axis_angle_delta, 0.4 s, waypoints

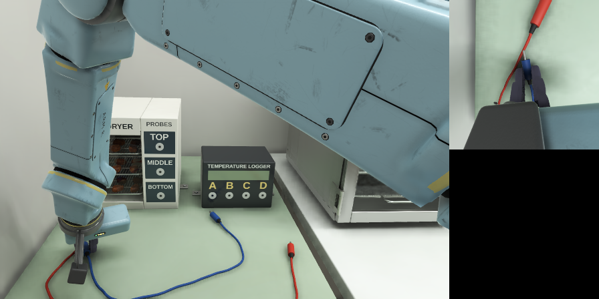R 542 425 15, 41 18 -89, 40 -92 0, 11. Camera -14 233 396, 94 -10 -32, -10 -99 4

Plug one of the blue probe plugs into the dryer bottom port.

position: 0.3 -0.3 1.1; rotation: 0.00 0.00 -1.00 0.7; gripper: 0.0
